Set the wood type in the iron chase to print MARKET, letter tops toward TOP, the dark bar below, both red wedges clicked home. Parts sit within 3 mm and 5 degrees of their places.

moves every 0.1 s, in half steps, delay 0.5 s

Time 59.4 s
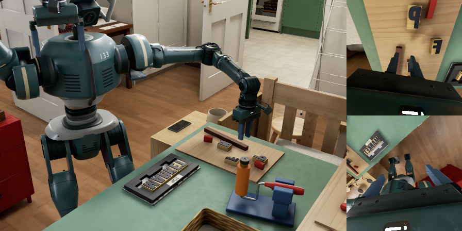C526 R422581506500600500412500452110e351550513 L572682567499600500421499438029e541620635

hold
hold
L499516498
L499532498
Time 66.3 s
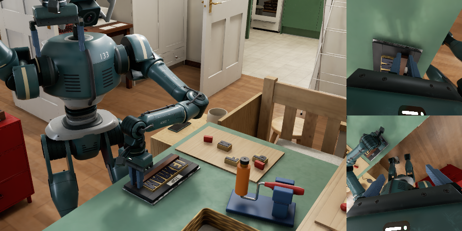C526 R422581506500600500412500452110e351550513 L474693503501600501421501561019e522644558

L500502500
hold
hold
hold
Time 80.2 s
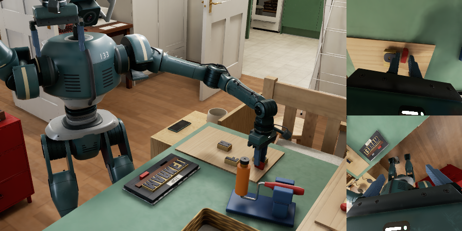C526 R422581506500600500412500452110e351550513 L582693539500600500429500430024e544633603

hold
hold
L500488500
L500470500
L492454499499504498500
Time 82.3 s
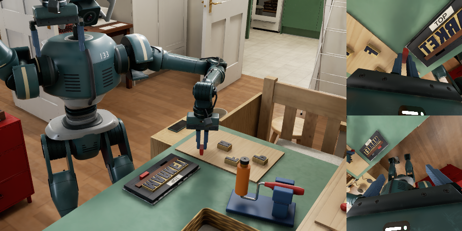C526 R422581506500600500412500452110e351550513 L526678540501600500401501516013e545629611

L477528501500512500500
L493524501
L499514498
hold
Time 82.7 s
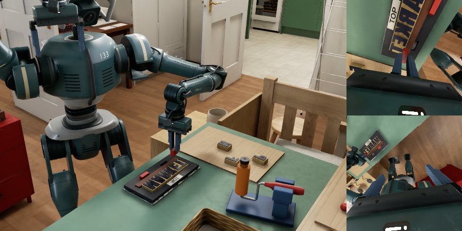C526 R422581506500600500412500452110e351550513 L503681540501600500415501553013e543635601

L500500500
hold
hold
L500506500500498500500
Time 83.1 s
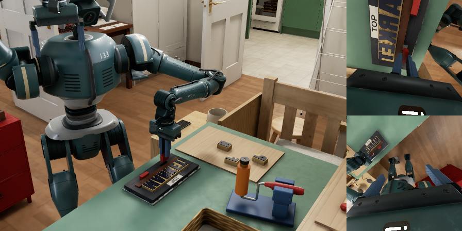C526 R422581506500600500412500452110e351550513 L496687540500600500421500562013e542638598

L500512500
L499512498501498502500
L499510498
L500512500
L500514500
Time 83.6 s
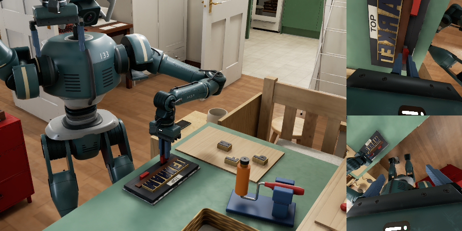C526 R422581506500600500412500452110e351550513 L496688540500600500421501562013e542638598

L500512500
L500510500
L500508500
hold
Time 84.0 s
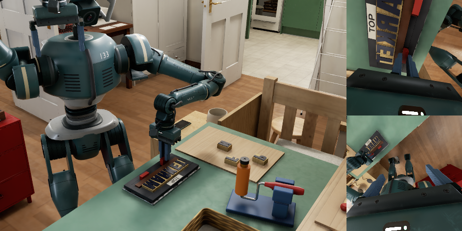C526 R422581506500600500412500452110e351550513 L496690540500600500420500560013e542639598

L500502500
hold
hold
L500510500
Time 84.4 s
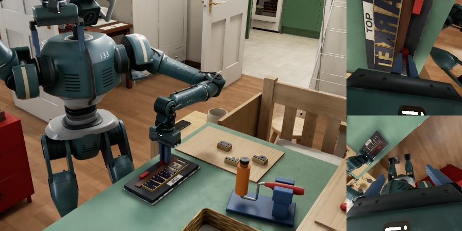C526 R422581506500600500412500452110e351550513 L496693540500600500420500561013e541640598

L500516500
L500522500
L500526500500500500500
L501528502
L501530502
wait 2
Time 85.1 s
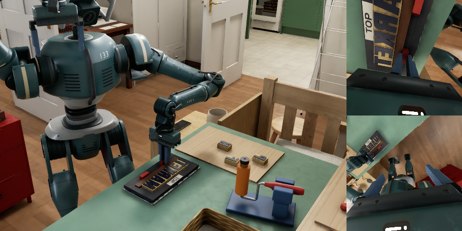C526 R422581507500600500412500452110e351550513 L496693540500600500420500561013e541640599

L501518502
L501508502
L501504502
L501500502500500500510
L501500502500500500508
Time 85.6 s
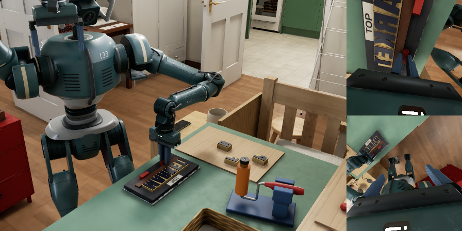C526 R422581507500600500412500452110e351550513 L496694540500600499421501561013e541640599

hold
hold
L500496500
L500480500
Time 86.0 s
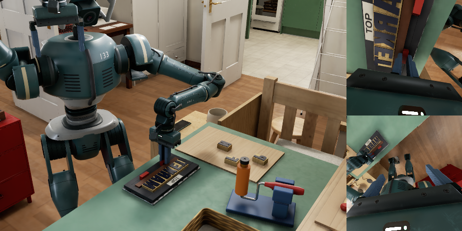C526 R422581506500600500412500452110e351550513 L496694540500600499420500561013e541640599

L500458500
L500428500
L503404500
L503394500
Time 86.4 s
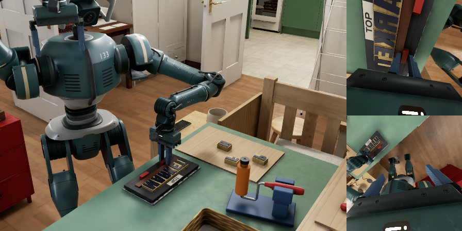C526 R422581506500600500412500452110e351550513 L496693540500600499420500561021e541640599

L504396502502500499540e508454478
L504408502502500499540e509444482
L504424502503500500540e508438488
L503446500501500502540e506448498
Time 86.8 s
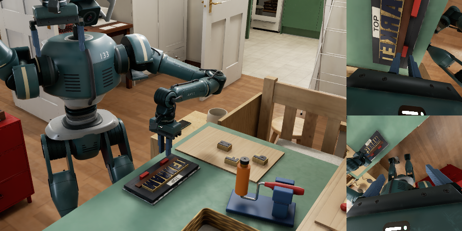C526 R422581506500600500412500452110e351550513 L496682540500600499421500561021e542637598

L503464500500500500540e503466500
L503482500500500500540
L500494500500500500540
L499498498500500500538
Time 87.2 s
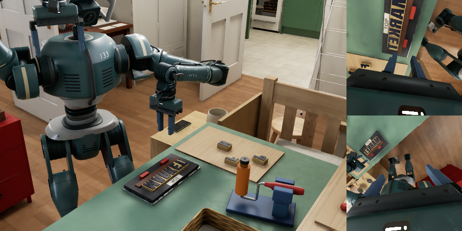C526 R422581506500600500412500452110e351550513 L497660540500600499421501561041e544627594

L500500500
hold
hold
hold
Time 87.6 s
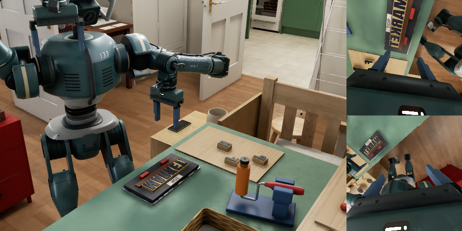C526 R422581506500600500412500452110e351550513 L497654540500600500421500561077e545619594

hold
hold
hold
hold
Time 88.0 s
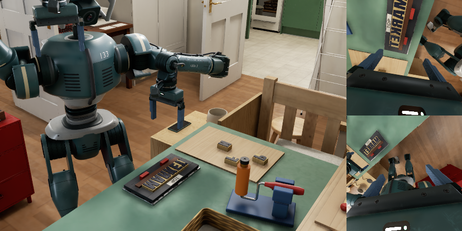C526 R422581506500600500412500452110e351550513 L497653540500600500421500561110e545619594

hold
hold
hold
hold
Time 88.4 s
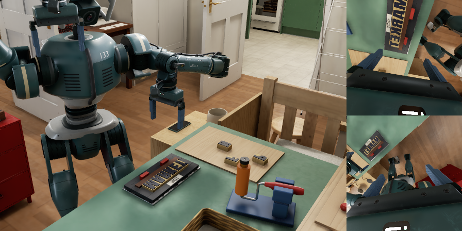C526 R422581506500600500412500452110e351550513 L497653540500600500421500561110e545619594

hold
hold
hold
hold
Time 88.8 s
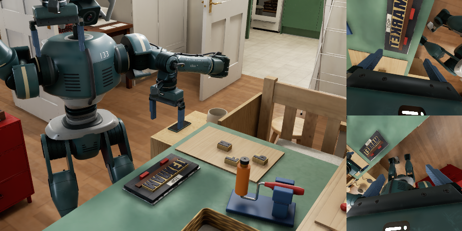C526 R422581506500600500412500452110e351550513 L497653540500600500421500561110e545619594

done
